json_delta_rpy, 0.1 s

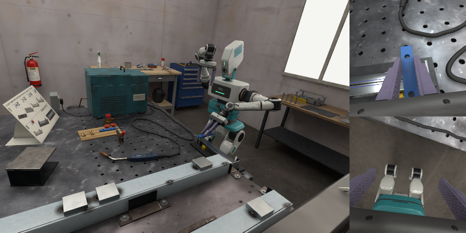R 373 -4 383, 0 0 -100, 0 -100 0, 128. L 616 265 108, 73 -12 -67, -16 -99 0, 25. Base. Camera 1587 998 719, -63 -68 -39, -76 65 10

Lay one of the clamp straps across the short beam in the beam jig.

{"left": {"position": {"x": 1.2, "y": -2.8, "z": -3.9}, "rotation": {"roll": 0.1, "pitch": -0.2, "yaw": -0.2}, "grip": 0.08}}
